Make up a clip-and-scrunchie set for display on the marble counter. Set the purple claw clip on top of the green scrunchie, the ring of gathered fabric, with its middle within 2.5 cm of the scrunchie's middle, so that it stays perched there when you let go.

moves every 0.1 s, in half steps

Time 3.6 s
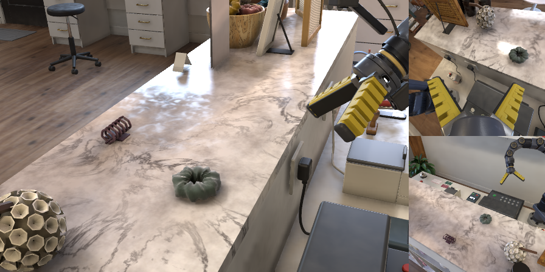C529 R532563361426564481499527596088e584522325

hold
R489502511502504500500
R471504529504510500500
R453508547504514500500
R442510560506518501500
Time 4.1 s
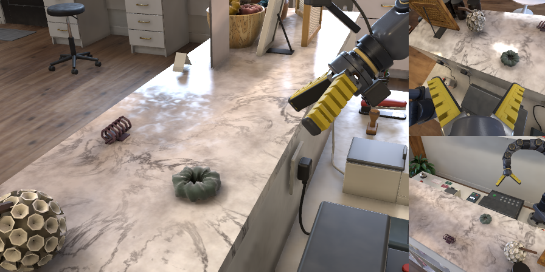C529 R524564369425565489507524597088e580522328

R434512567506522501500
R433514569508524501500
R431514569508524499500
R431514569508524499500
R431516571508524499500
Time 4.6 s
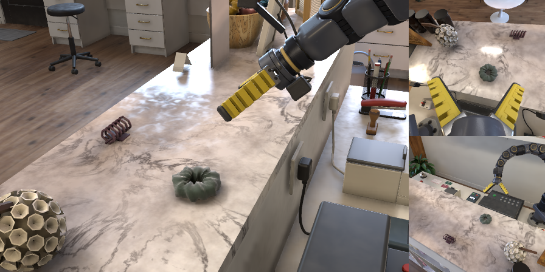C529 R505568388425565509527518595088e565523339

R433518571508524499500
R431518571508524499500
R431518571508524499500
R431518571508526499500
R433522569508526497500
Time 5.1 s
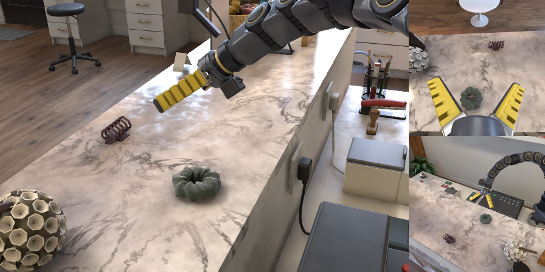C529 R485574409431566532550510586088e541527351

R433524569508524497500
R433526571508524497500
R433530567508524497500
R435532569508524497500
R440534562506522495500
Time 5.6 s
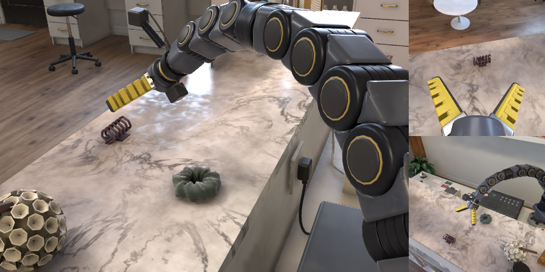C529 R469581425441565548565504576088e523536358

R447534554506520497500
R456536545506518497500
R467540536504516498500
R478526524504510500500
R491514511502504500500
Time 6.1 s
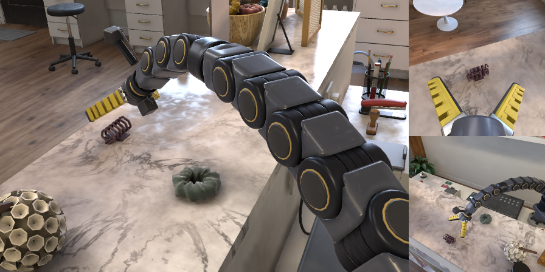C529 R459590435449565557575500567088e510549365

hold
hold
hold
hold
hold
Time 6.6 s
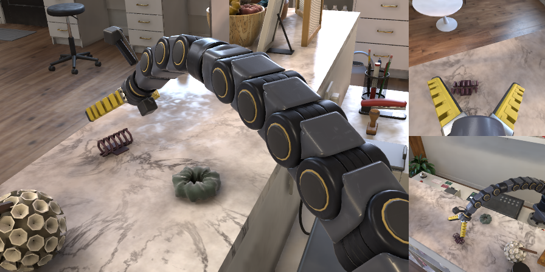C529 R459590435449565557575500567088e510549365

hold
R495512494500508500500
R491520491500516500500
R487524487500518500500e471506477
R481520488500514502500e466518477
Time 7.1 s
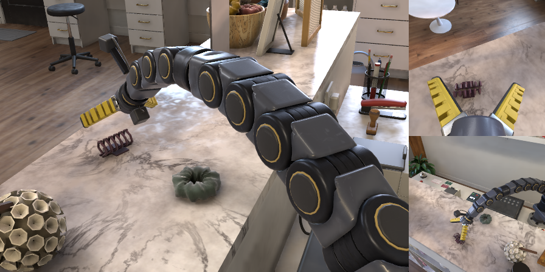C529 R456593433455564562581500558088e504550361

R479520490498510504500e463536476
R497528492498512500500e467548471
R508532495500512496500e471548473
R503532494500510496500e471544477
R499524494500510498500e472540479
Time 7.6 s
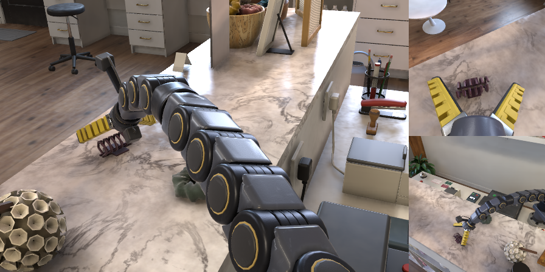C529 R456600431461565565586500551088e498560355

R497518494502508500500e476536482
R495528494e480536486
R498522496e489526493
hold
hold
